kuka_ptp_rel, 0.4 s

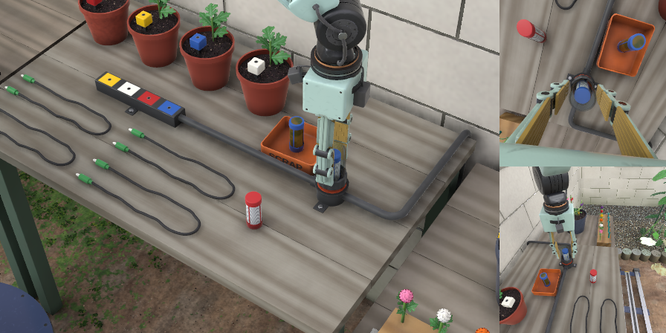R joints -39 53 85 0 41 29, 724 562 99, 0 0 -100, -17 98 0, 65. Torso joints 162. Camera 1289 -446 1254, -43 56 -71, 82 57 -4

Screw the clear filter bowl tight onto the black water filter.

PTP_REL {A1 0.06, A2 -0.10, A3 0.06, A4 0.26, A5 0.02, A6 -36.00}
